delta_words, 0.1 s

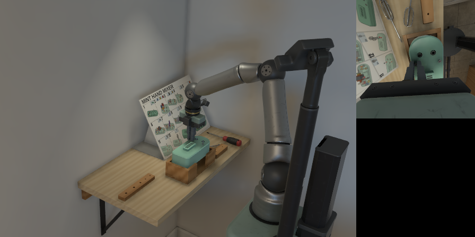R 95 949 1724, 0 100 0, 77 0 -64, 7. Base. Camera 1080, 2 44 90, 100 -4 0

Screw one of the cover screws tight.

R down 1 near 1 cw 28 close 7 B500500500
